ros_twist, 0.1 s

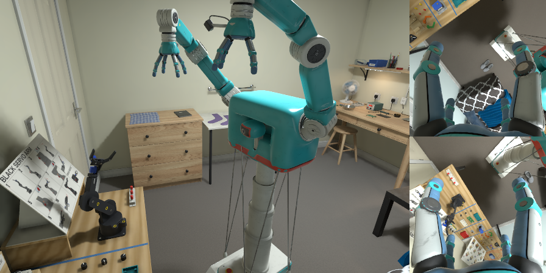R 438 -203 1457, 0 0 -100, 0 100 0, 126, tips 0 -73 123, 72 0 123, 0 72 123, -72 0 123. L 434 231 1519, 8 0 -100, 0 -100 0, 126, tips 0 73 123, 73 0 123, 0 -73 123, -73 0 123. Base. Camera 892 780 1595, -50 -78 -38, -84 54 0

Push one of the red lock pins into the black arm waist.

right_twist: {linear: {x: 0.014, y: 0.000, z: -0.005}, angular: {x: 0.00, y: 0.00, z: 0.00}}
right_gripper: {position: 0.126}
right_thumb: {thumb_x: 0.000, thumb_y: 0.000, thumb_z: 0.000}
right_index: {index_x: 0.000, index_y: 0.000, index_z: 0.000}
right_middle: {middle_x: 0.000, middle_y: 0.000, middle_z: 0.000}
right_ring: {ring_x: 0.000, ring_y: 0.000, ring_z: 0.000}
left_twist: {linear: {x: 0.012, y: 0.000, z: -0.004}, angular: {x: 0.00, y: 0.00, z: 0.00}}
left_gripper: {position: 0.126}
left_thumb: {thumb_x: 0.000, thumb_y: 0.000, thumb_z: 0.000}
left_index: {index_x: 0.000, index_y: 0.000, index_z: 0.000}
left_middle: {middle_x: 0.000, middle_y: 0.000, middle_z: 0.000}
left_ring: {ring_x: 0.000, ring_y: 0.000, ring_z: 0.000}
cmd_vel: {linear: {x: 0.019, y: 0.008}, angular: {z: -0.15}}
